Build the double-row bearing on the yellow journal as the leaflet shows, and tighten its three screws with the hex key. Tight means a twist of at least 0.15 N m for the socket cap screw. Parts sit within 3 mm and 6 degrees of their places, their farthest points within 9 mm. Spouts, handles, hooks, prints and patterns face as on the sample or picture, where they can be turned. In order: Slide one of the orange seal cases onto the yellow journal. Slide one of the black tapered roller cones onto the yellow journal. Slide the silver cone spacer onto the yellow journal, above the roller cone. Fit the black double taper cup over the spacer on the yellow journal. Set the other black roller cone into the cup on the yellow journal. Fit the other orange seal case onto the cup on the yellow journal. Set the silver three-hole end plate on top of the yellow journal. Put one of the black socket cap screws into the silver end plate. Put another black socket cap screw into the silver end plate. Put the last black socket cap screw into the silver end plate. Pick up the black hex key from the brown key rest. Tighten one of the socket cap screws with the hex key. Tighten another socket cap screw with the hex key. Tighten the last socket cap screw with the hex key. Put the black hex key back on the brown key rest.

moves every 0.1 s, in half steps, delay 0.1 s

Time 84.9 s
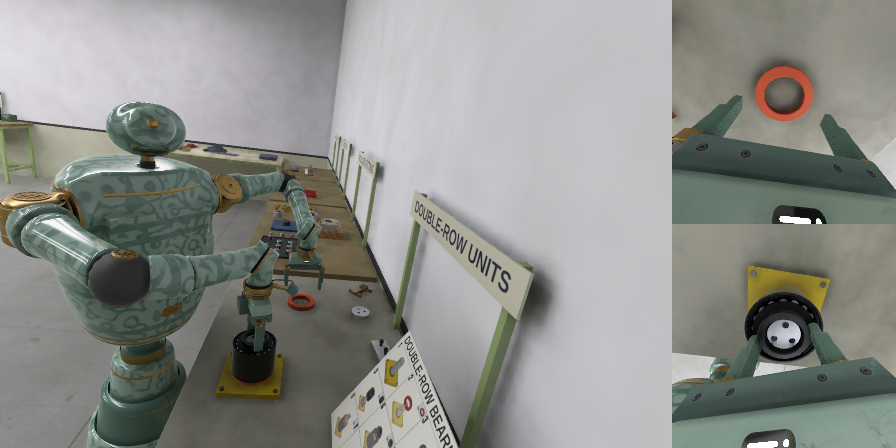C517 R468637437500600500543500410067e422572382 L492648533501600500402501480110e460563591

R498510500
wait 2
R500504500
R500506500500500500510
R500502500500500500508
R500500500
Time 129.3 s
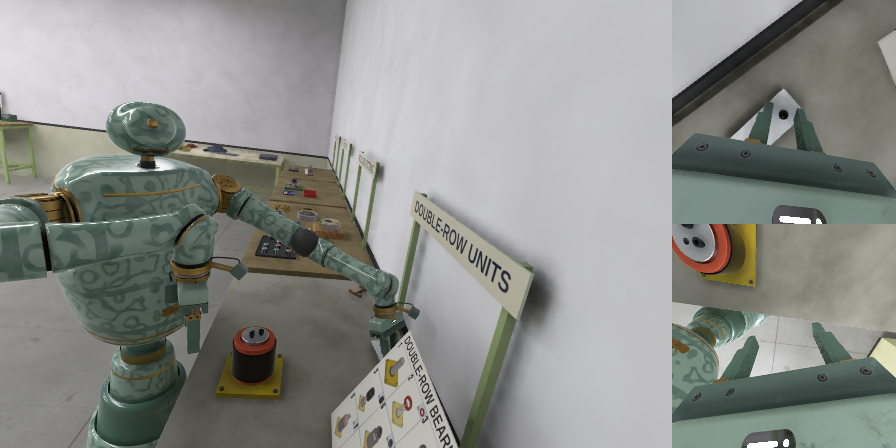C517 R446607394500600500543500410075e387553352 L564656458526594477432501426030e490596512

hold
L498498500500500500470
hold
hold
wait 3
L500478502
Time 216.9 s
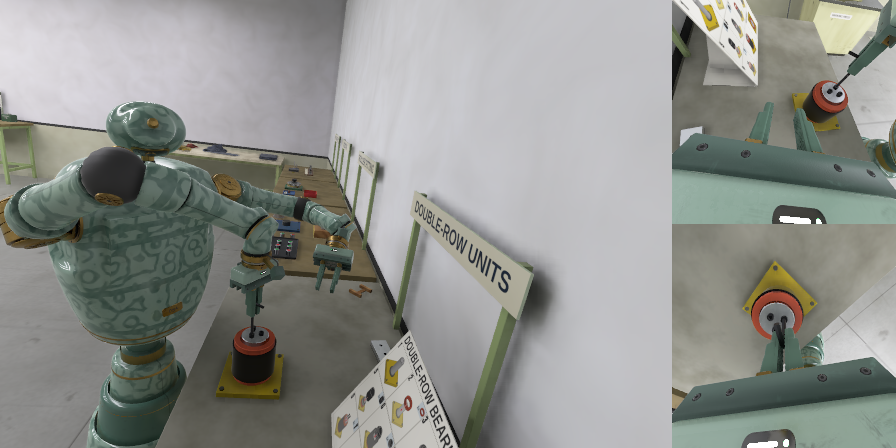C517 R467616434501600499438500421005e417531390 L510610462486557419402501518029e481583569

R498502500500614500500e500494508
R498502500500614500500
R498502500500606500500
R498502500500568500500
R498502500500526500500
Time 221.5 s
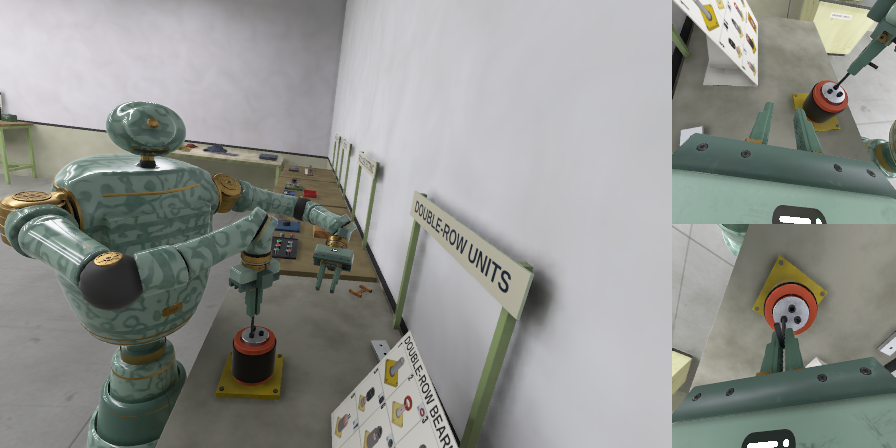C517 R467616434500600500578500562005e420569379 L510610462486558419402501518029e481583569

R500500500498614500500e500460500
R500498500498614500500
R498500500500614500500
R498500500500614498500
R498500500500614500500
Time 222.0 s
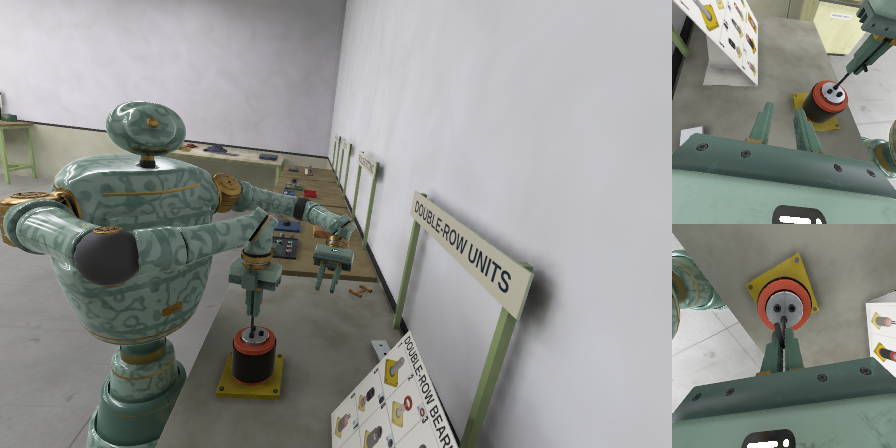C517 R467616434501600500593499465005e420558379 L510610462486558419402501518029e480583569

R500500500500614502500
R500500500500614502500
R498500500498614500500
R498500500498614498500
R498500500500614500500
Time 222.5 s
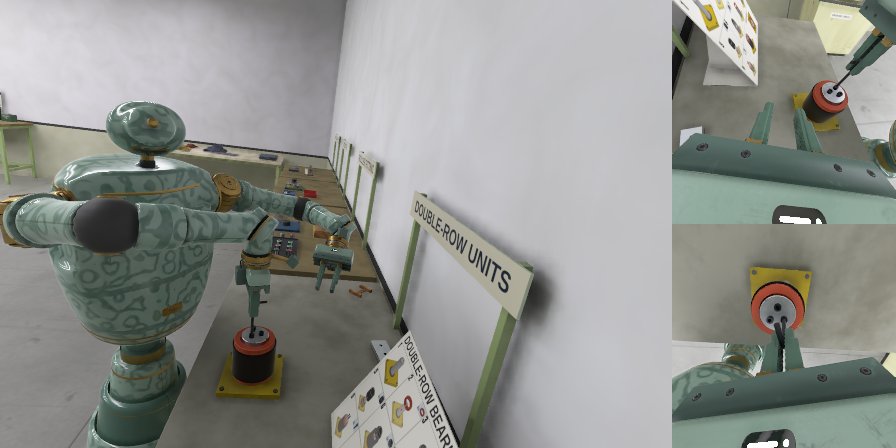C517 R467616434500600499527499404005e419548381 L510610462486558419402501518029e481583569

R498500500500614500500
R498500500500614500500
R498500500500614500500
R498500500500614500500
R498500500500614500500
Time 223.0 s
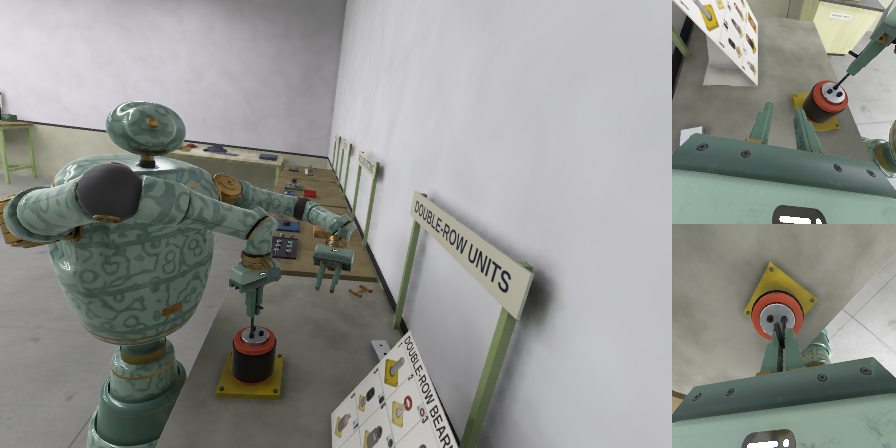C517 R467616433500600499430500428005e418537386 L510610462486558419402501518029e481583569

R498500500500614500500
R498500500500614500500
R498500502500614500500
R498500500500608500500
R500500500500568500500
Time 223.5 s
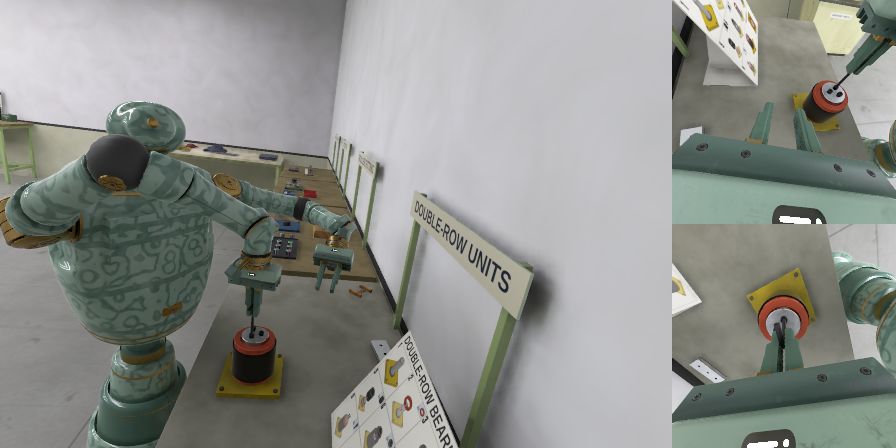C517 R467616433500600500403500524005e416526395 L510610462486558419402501518029e481583569

R500500500498526500500
hold
hold
R498498500500492500500
R498496500500486500500
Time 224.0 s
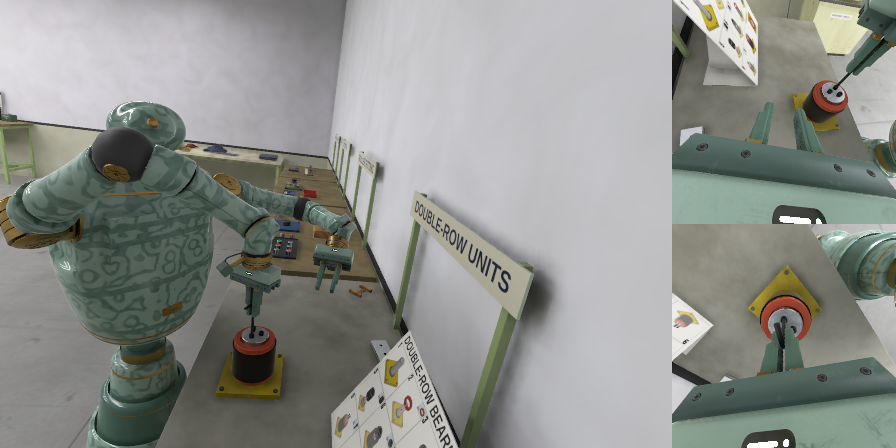C517 R467616433500600499409500542005e416523399 L510610462486557419402501518029e480583569

R500490500500484500500
R500486500500478500500
R498488500500444500500
R498496500500408500500
R500500500500390500500
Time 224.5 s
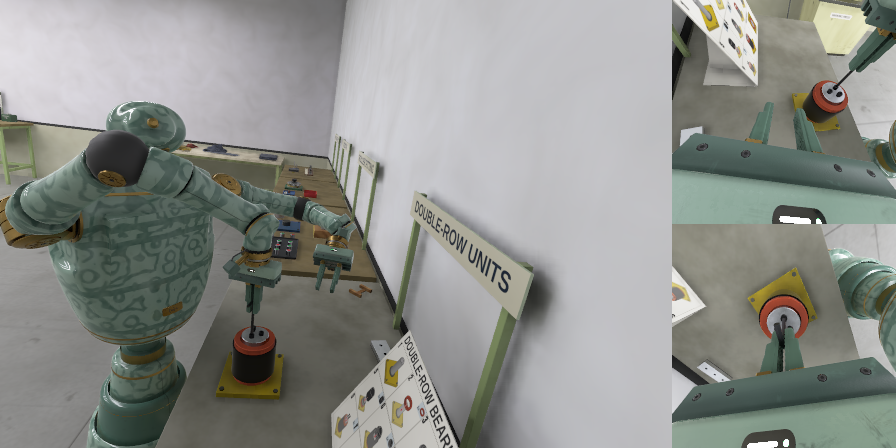C517 R467614433500600499400500501005e416526393 L510610462486557419402501518029e480583569

R500500500500386500500
R500500500500386500500
R500500500500386500500
R500500500500384500500
R498500500498384500500
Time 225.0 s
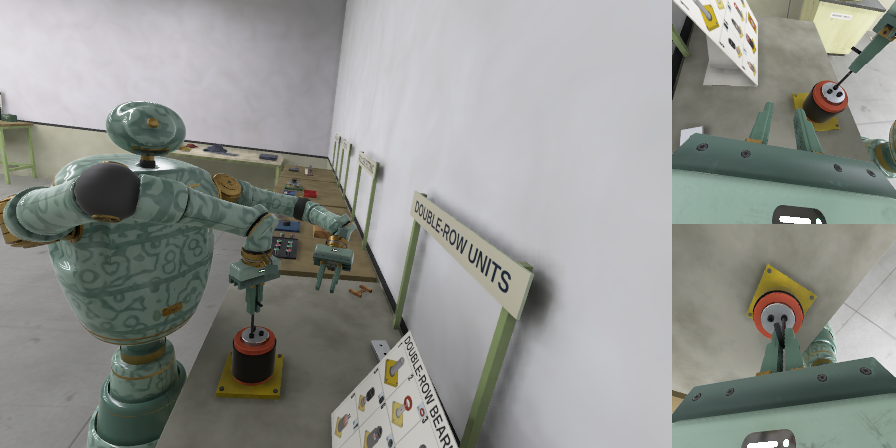C517 R467614434500600500449500414005e418539384 L510610462486558419402501518029e480583569

R498500502498386500500
R498500502498394502500
R500500500500432502500
R500500500500474500500
hold
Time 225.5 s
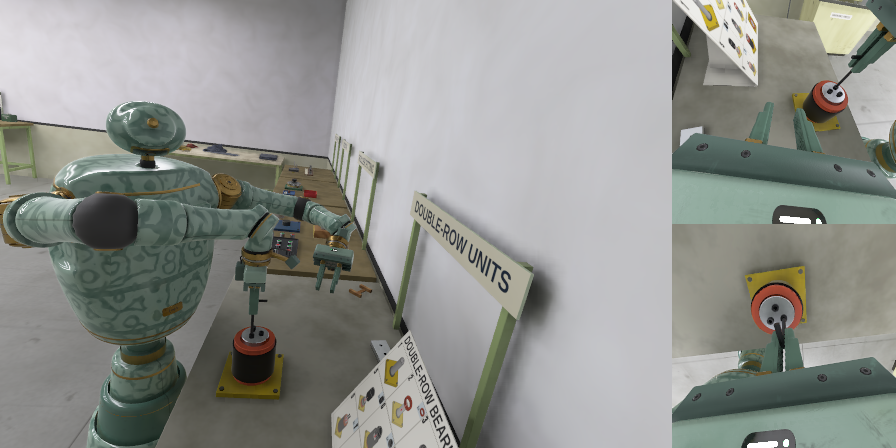C517 R467614434500600499519499402005e419547381 L510610462486558419402501518029e480583569

hold
R498502502
R498504502
R498506502500504500500
R500504500500508500500
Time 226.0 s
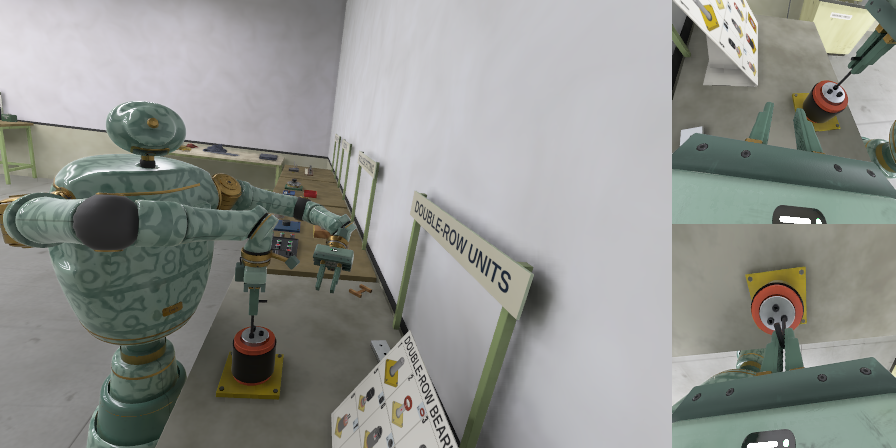C517 R467615434500600499518499402005e419547381 L510610462486558419402501518029e481583569

hold
hold
hold
R498502500502540500500
R498502500502580498500
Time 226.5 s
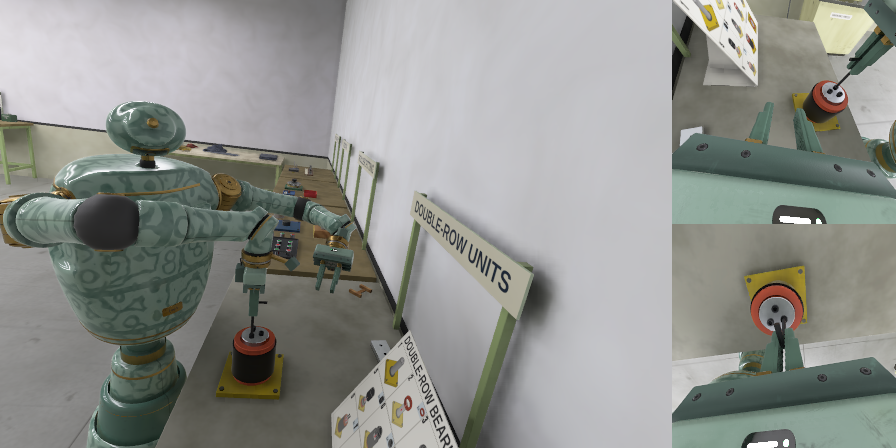C517 R467616434500600499505499400005e419546382 L510610462486558419402501518029e481583569

R498500502500598498500
R498500502500598500500
R500500502500598500500
R498500500502598500500
R498500500502600500500
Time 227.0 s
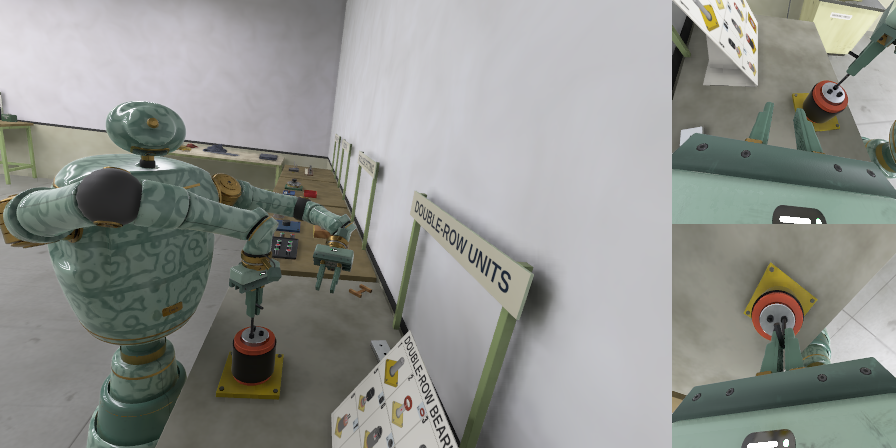C517 R467616434500600499425500433005e418536386 L510610462486558419402501518029e481583569

R498500502500600500500
R498500502500600500500
R500498500500480500500
hold
hold
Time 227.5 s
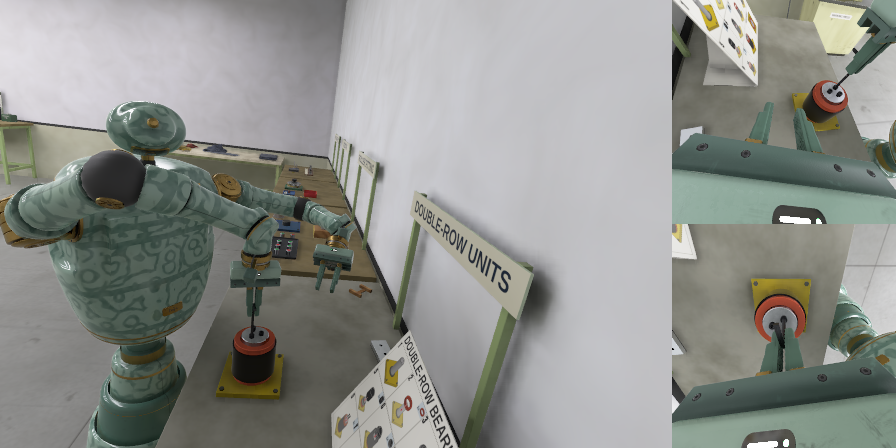C517 R467616434500600499409500459005e417532390 L510610462486557419402501518029e481583569

hold
hold
R498500500500514500500
R498502500500530498500
R498500500500536498500
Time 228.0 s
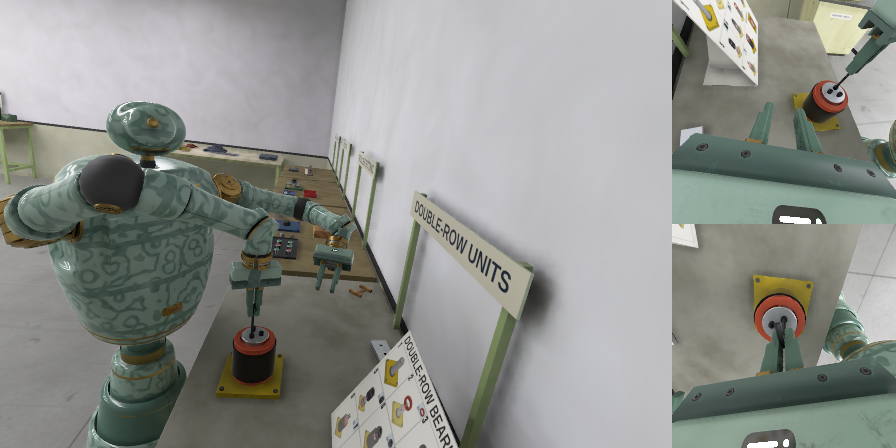C517 R467616433500600500406500466005e417533389 L510610462486558419402501518029e480583569

R498500500500536500500
R500500502500526500500
hold
hold
hold
R500498500500494500500
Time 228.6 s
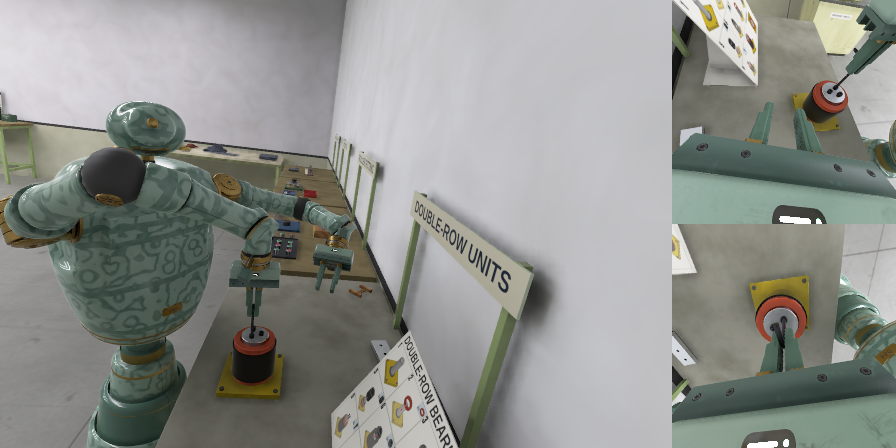C517 R467616433500600499402500482005e417531390 L510610462486558419402501518029e481583569

R500496500500486500500
R498484500500484498500
R498476500500478498500
R500480500500446500500
R500492500500412500500
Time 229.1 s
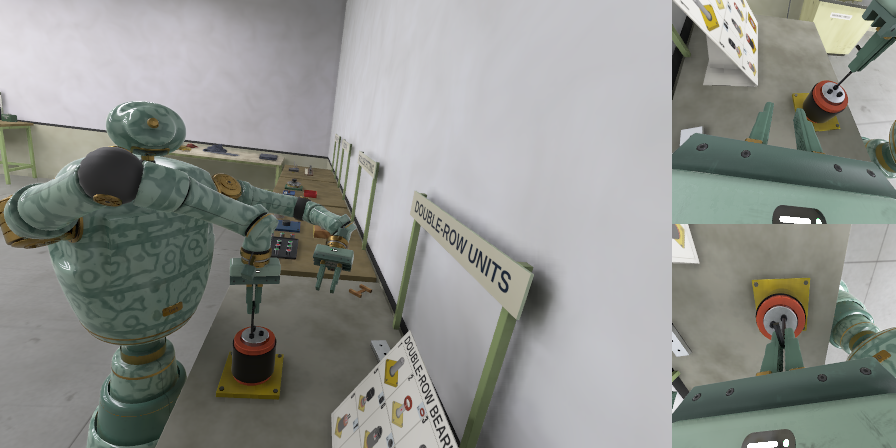C517 R467613434501600499406501466005e416532388 L510610462486557419402501518029e480583569

R500500500500394500500
R500500500500390500500
R498500500498388500500
R498500500498390500500
R500500500498390500500
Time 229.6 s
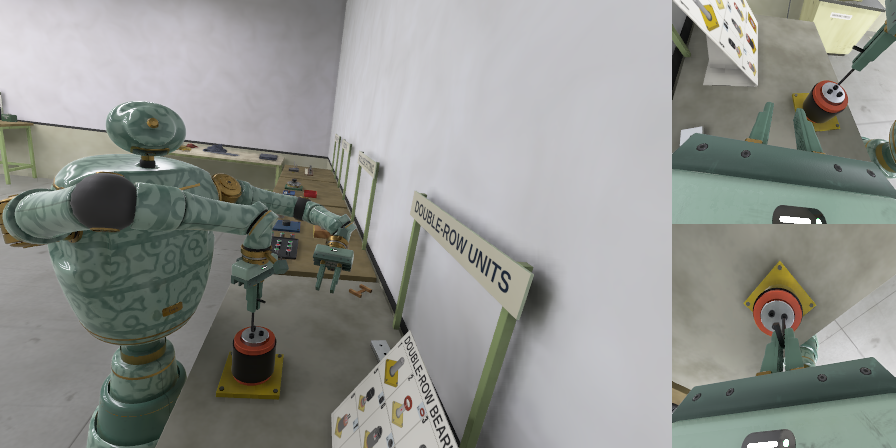C517 R467613434501600500465500406005e418541383 L510610462486558419402501518029e480583569

R500500500498388500500
R498498500498388500500
R498498502498390500500
R500500502500390500500
R500500500500388500500
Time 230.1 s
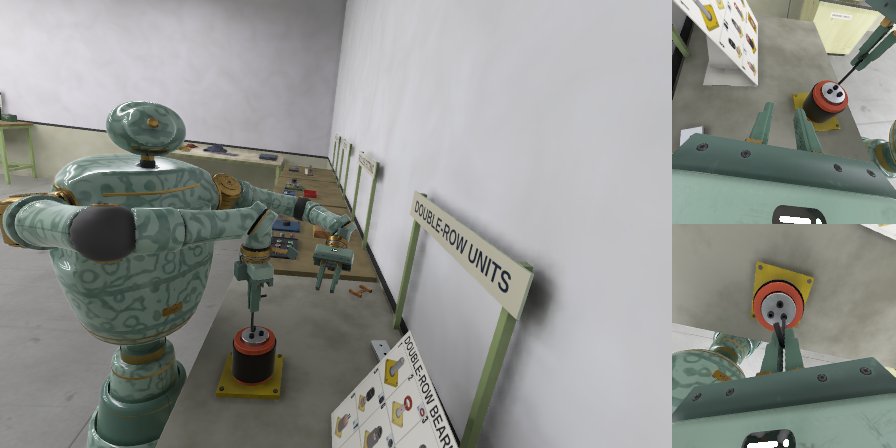C517 R467612434501600499568499427005e419554379 L510610462486558419402501518029e480583569

R498500500498388500500
R498500500498390500500
R498500502498390500500
R498500502498390500500e504546504
R498500500498388500500
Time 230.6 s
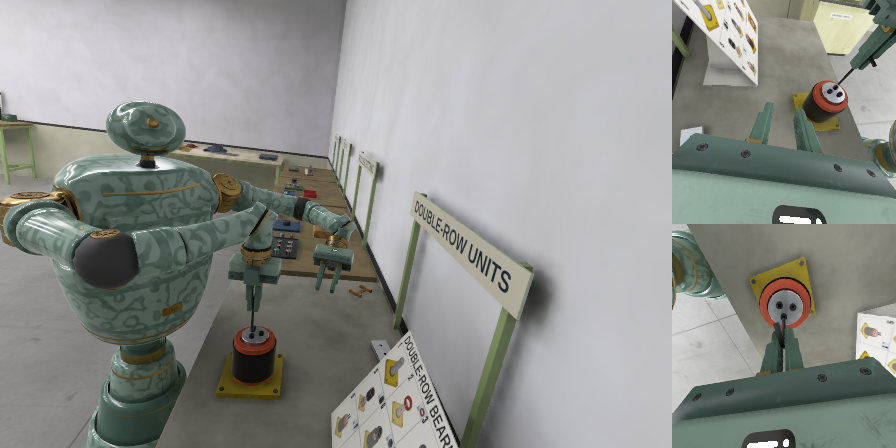C517 R467613434501600499598499519005e420565379 L510610462486558419402501518029e480583569

R500500500500388500500
R500500500500390500500
R498498500498390500500e504544512
R498498500498388500500
R498500500500388500500
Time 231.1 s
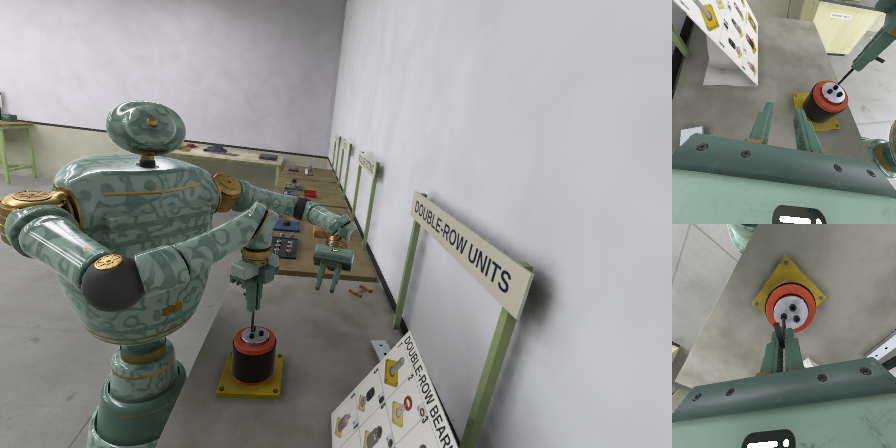C517 R467612434501600499536500593005e421577381 L510610462486558419402501518029e480583569

R500500500500390500500e500518506
R500500500498390500500e500502502
R498498500498390500500e502498502
R498500502500390500500e500502500
R500500500500388500500e500500500
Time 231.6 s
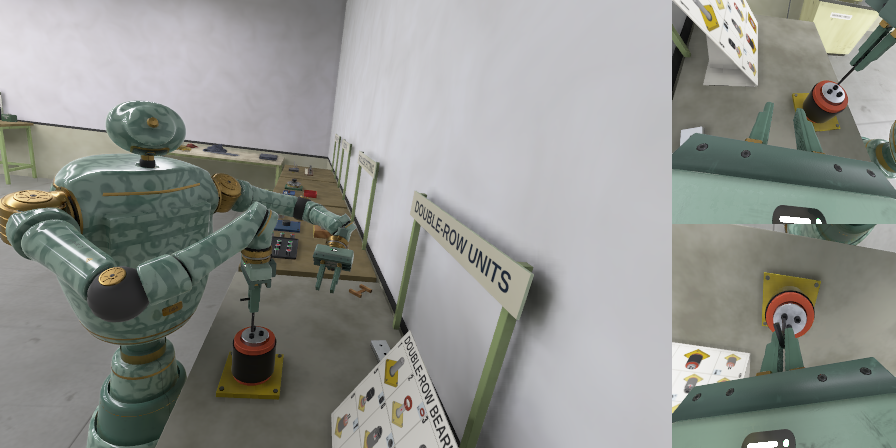C517 R467613434501600499440501580005e421579382 L510610462486558419402501518029e480583569

R500498500500388500500
R498498500500390500500
R498500504500398500500
R498502514498434500500
R498502524498474500500
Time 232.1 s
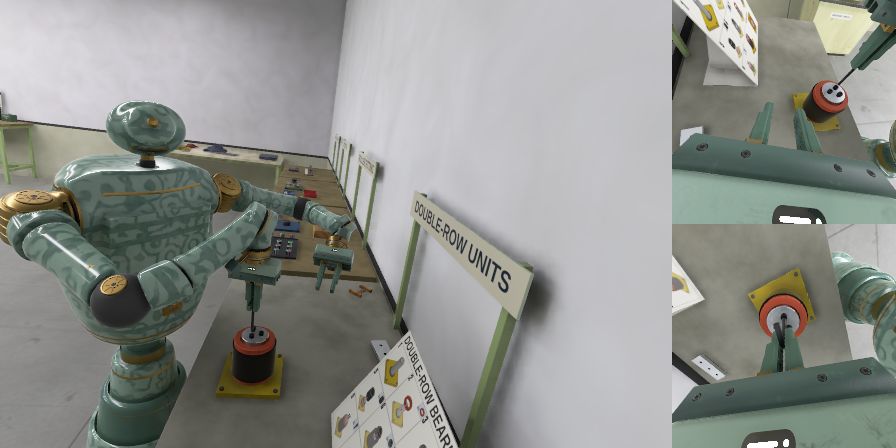C517 R467612434501600500400501504005e421584384 L510610462486558419402501518029e480583569

R496500530
R496500528
R498500516
hold
hold
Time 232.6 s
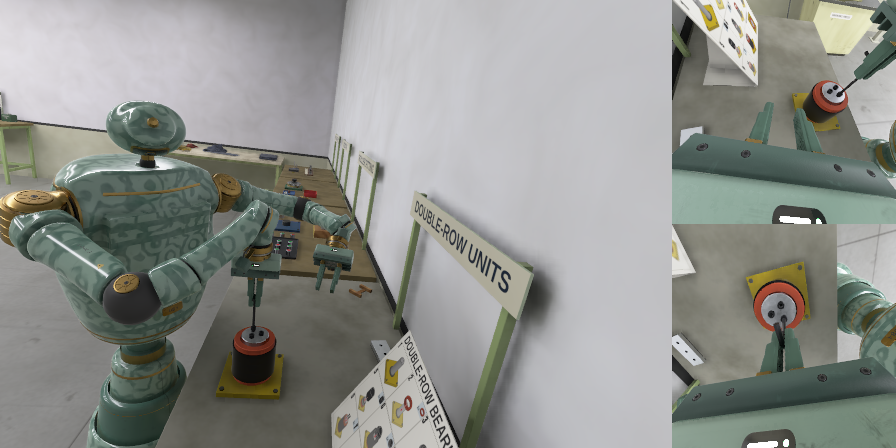C517 R466613440501600499400501492005e423584388 L510610462486558419402501518029e480583569

hold
R498500500
R498502500500506500500
R498502500500546500500
R500500500500588500500
R500498500502610500500e500464484
R498498500502614500500
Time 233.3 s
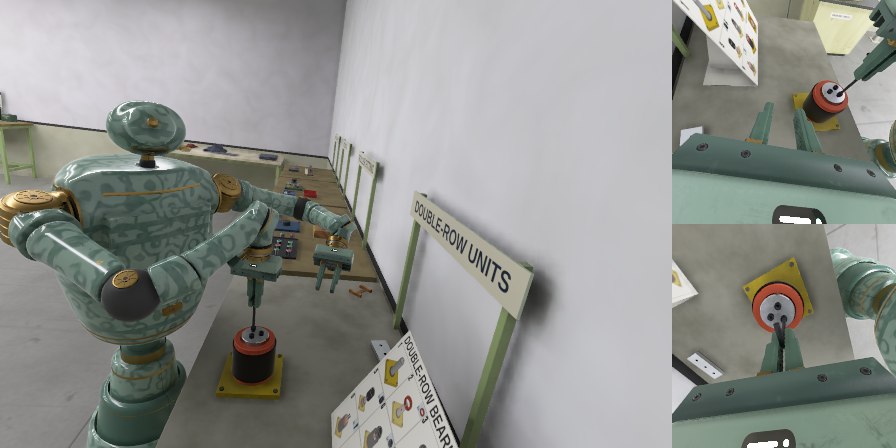C517 R466614440500600499406501534005e423579386 L510610462486558419402501518029e480583569

R498500500500614500500
R498498500500616500500e498458488
R498498500500616498500
R500498500500614498500
R500500500502614500500
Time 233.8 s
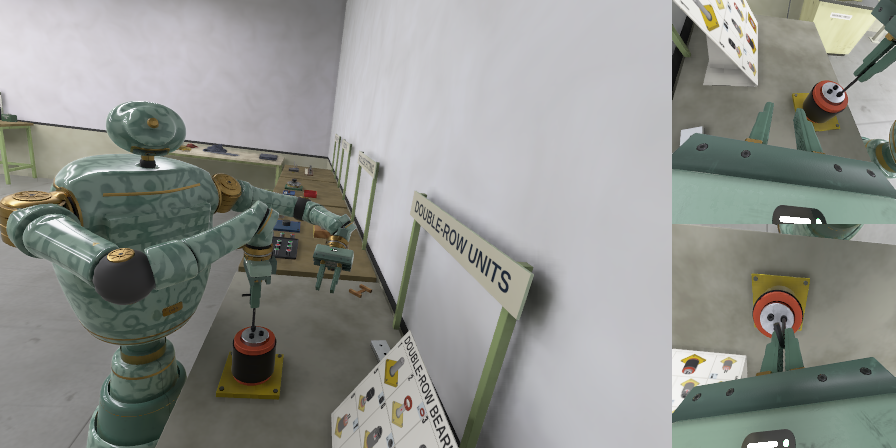C517 R466614440500600499472501596005e423570383 L510610462486557419402501518029e480583569

R500500500502616500500
R498500500500614500500
R498500500500614500500
R498500500500614500500
R498498500500614500500
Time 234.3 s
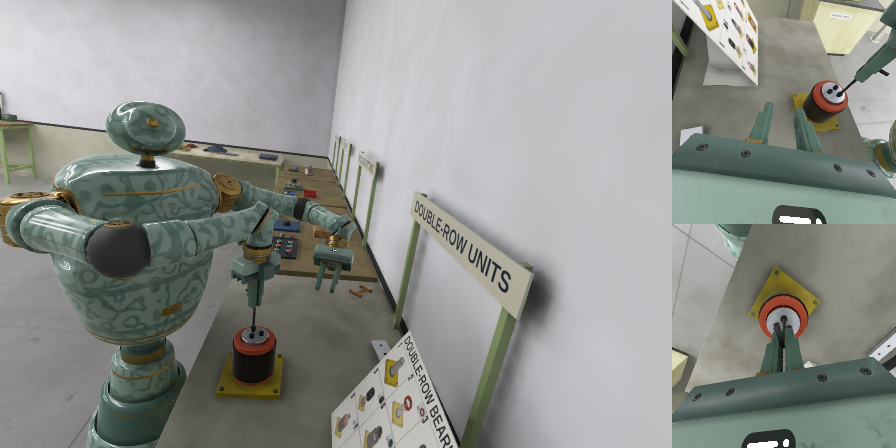C517 R466614440501600500576500565005e422555383 L510610462486557419402501518029e480583569

R498498500500616500500
R498498500500616500500
R498498500500616500500
R498498500500614500500
R498498500500614500500
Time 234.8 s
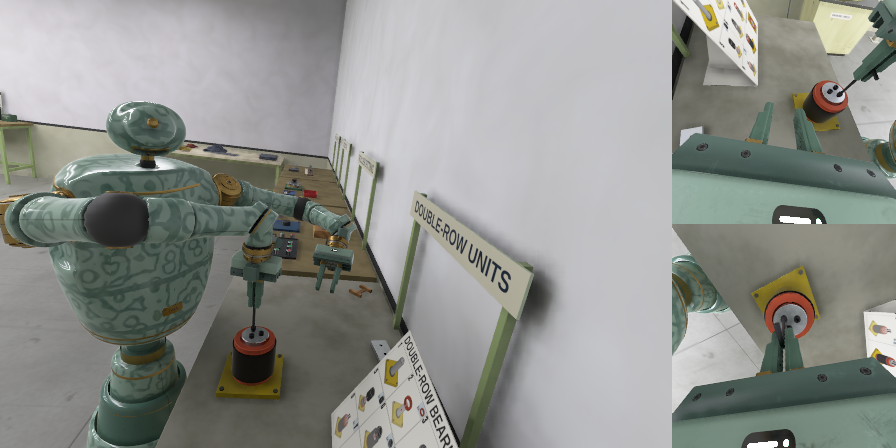C517 R466614440501600500594499466005e420543386 L510610462486557419402501518029e481583569

R498498500500614502500
R498498500500614502500
R498500500500616500500
R498500500500616500500
R498500500500614500500
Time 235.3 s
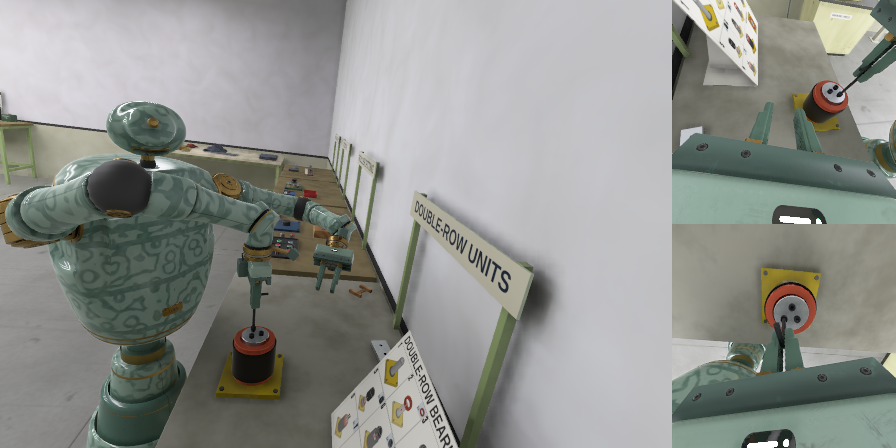C517 R466614440501600499517499402005e419532392 L510610462486558419402501518029e481583569

R498500500500614500500e494472522
R498500500500614500500e498490508
R498500500502614500500e500500500
R498500500502616500500e500502498
R498500500502616500500
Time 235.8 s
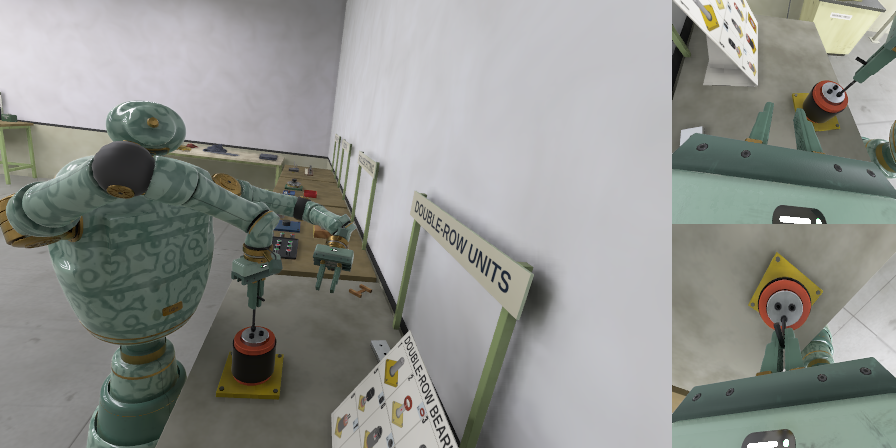C517 R466614440501600499424500435005e418529395 L510610462486558419402501518029e480583569

R498500500500608500500
R498500500500568500500
hold
R498500500500504500500
hold
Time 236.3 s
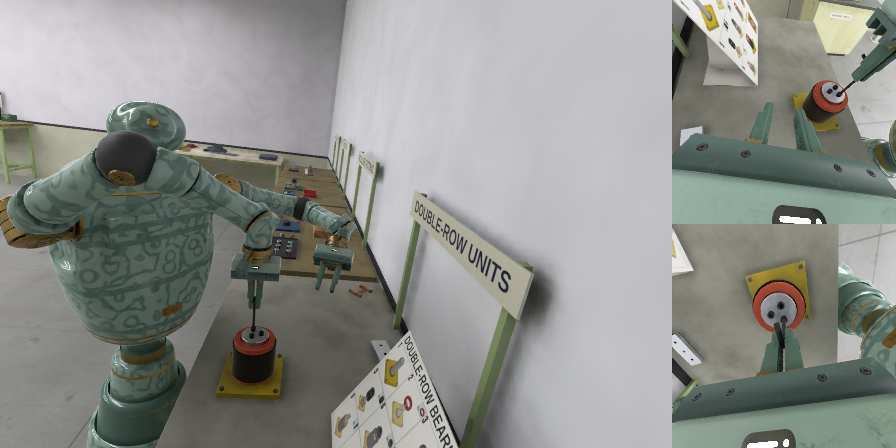C517 R466615440501600500400501492005e417524399 L510610462486557419402501518029e480583569

hold
R498500500500492500500
R500498500500486500500
R500492500500484502500
R500486500500478502500
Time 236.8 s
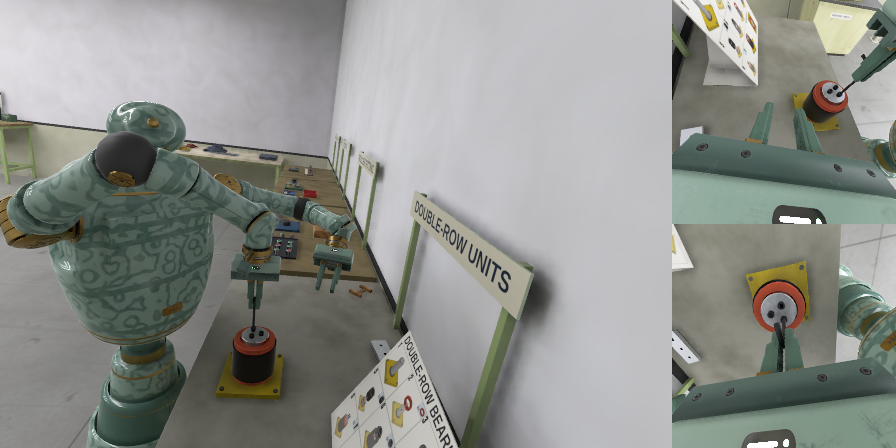C517 R466615440501600500401501486005e417525398 L510610462486558419402501518029e480583569

R498490502500446500500
R498496500500408498500
R498500498498388500500
R500500498498386500500
R500498502500386500500
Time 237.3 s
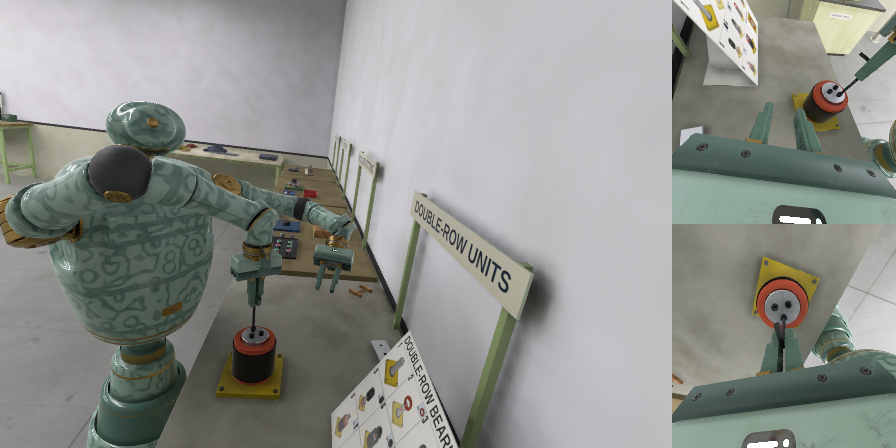C517 R466613440500600499433500426005e419534391 L510610462486558419402501518029e480583569

R500498502500386500500
R498500500498386500500
R498500500498386500500
R498500500500386500500
R500500500500384500500
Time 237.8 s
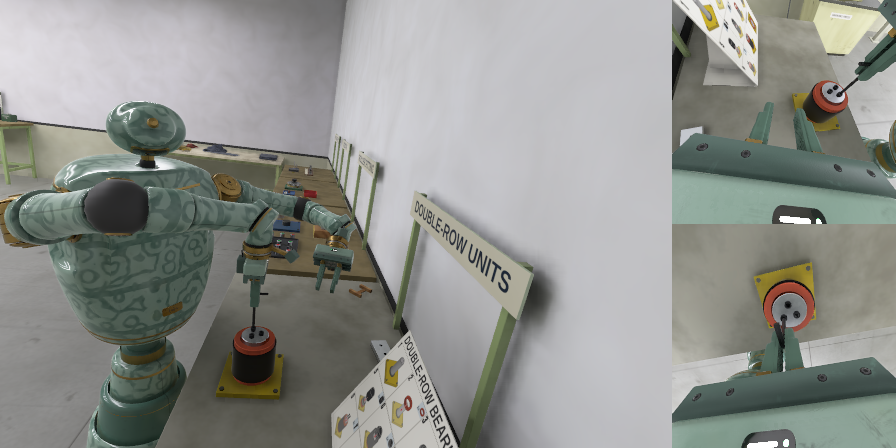C517 R466613440501600499530499405005e421546385 L510610462486558419402501518029e480583569

R500500500498384500500
R498500502498386500500
R498498502498386500500
R498500500500386500500
R498500500500384500500
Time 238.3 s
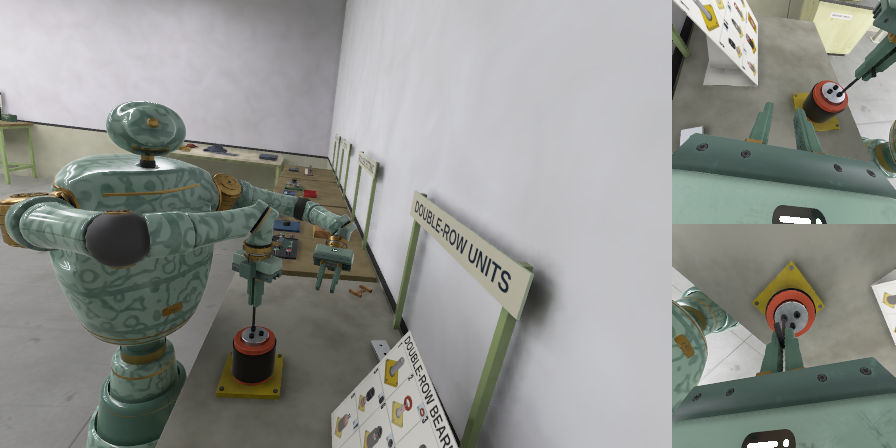C517 R466613440501600499598499478005e422558382 L510610462486558419402501518029e480583569

R500500500498384500500
R500500500498386500500e504548504
R498500502500386500500
R498500500500386500500
R498500500498384500500
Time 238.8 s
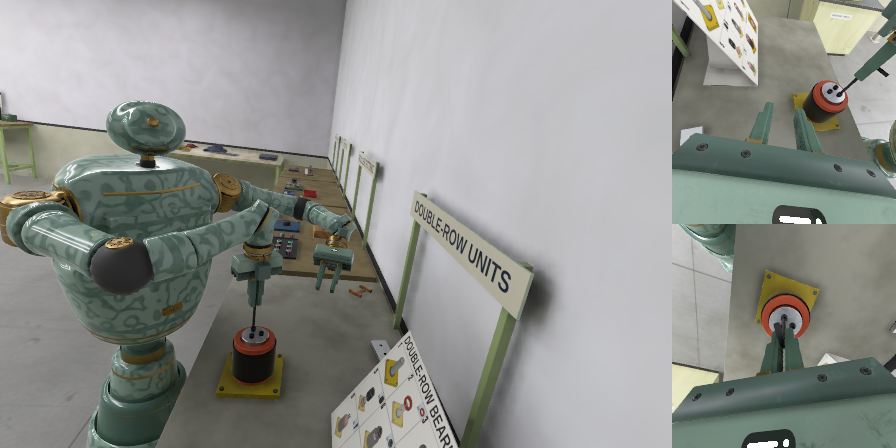C517 R466613440500600500575500566005e423568383 L510610462486558419402501518029e480583569

R500500500498384500500e502546510
R500498502500386500500
R500500500500386500500
R498500500500384500500e500524508
R498500500500386500500e500508502
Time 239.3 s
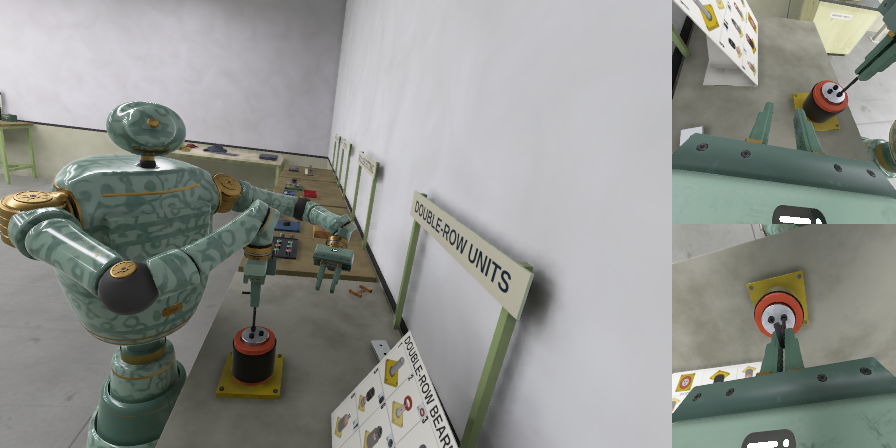C517 R466613440500600500470500595005e423580386 L510610462486558419402501518029e481583569

R498498500498386500500e500498500
R500498500498386500500e500500502
R500498502500386500500
R498500500500386500500
R498502500500392500500
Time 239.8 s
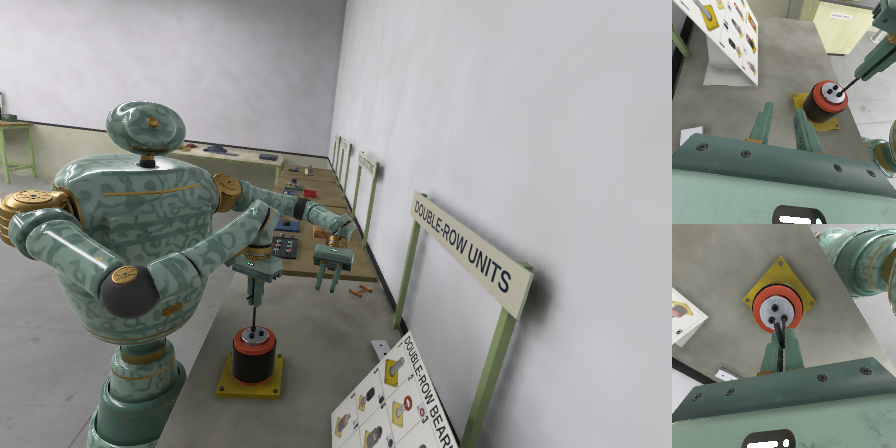C517 R466613440501600499403501522005e423583387 L510610462486558419402501518029e480583569

R500500500500430500500
hold
hold
hold
R498502500500500500500
R498504500
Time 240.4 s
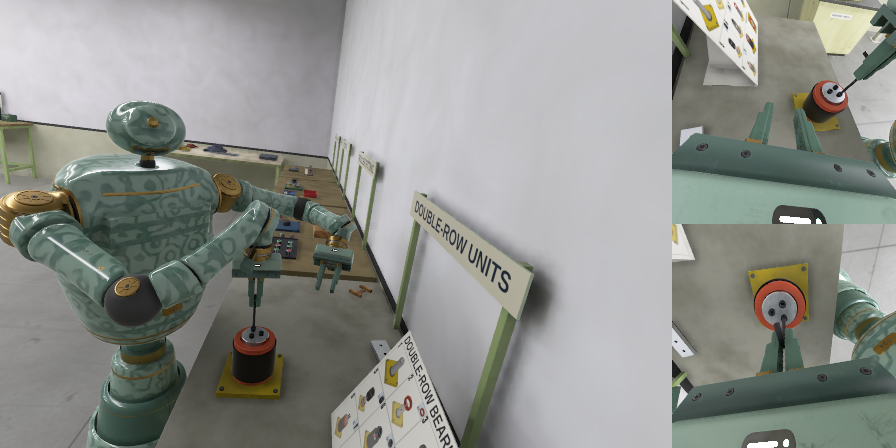C517 R466613440501600500402501481005e423586389 L510610462486558419402501518029e480583569

R500504500
R500504500500508500500
R498504502500546500500
R498502500500588500500
R498500500500610500500e500466484
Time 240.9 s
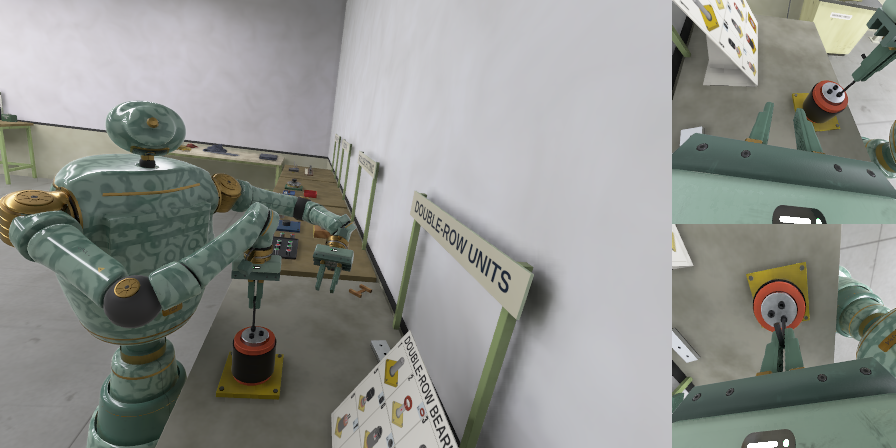C517 R466615440501600499400501503005e423583387 L510610462486558419402501518029e480583569

R498500500500614500500
R498500500500614500500
R498498500500614500500
R498498500500616500500e500456490
R498498500500616500500
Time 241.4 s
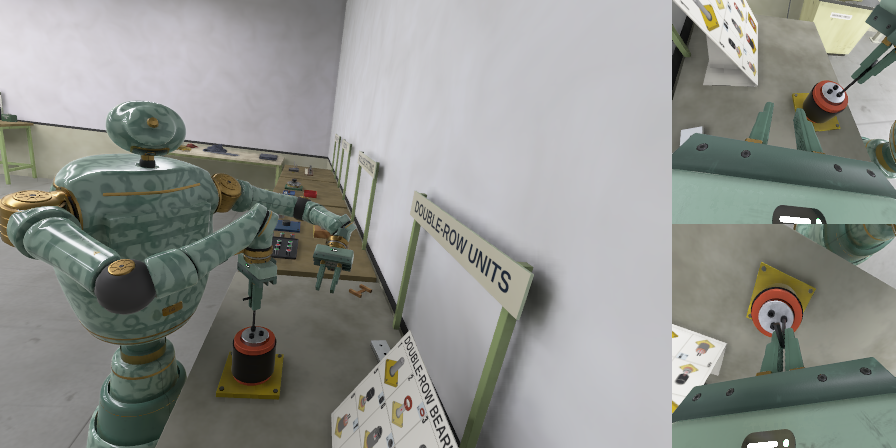C517 R466615440501600500452501588005e423573383 L510610462486558419402501518029e480583569

R498498500500614500500
R498498500500614500500
R498498500500616500500
R498498500500616500500
R498500500500614500500
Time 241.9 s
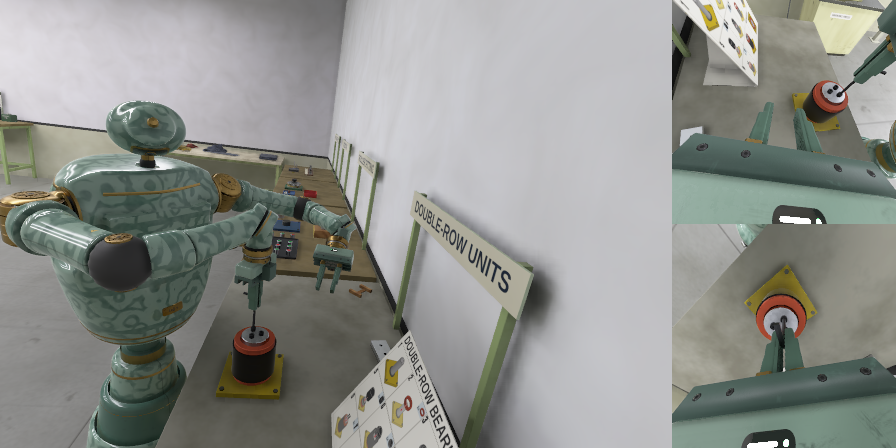C517 R466615440501600500552500585005e422561382 L510610462486558419402501518029e480583569

R498500500500614500500
R500498500500614500500
R500498500500614502500
R500498500502616500500
R498498502500614500500
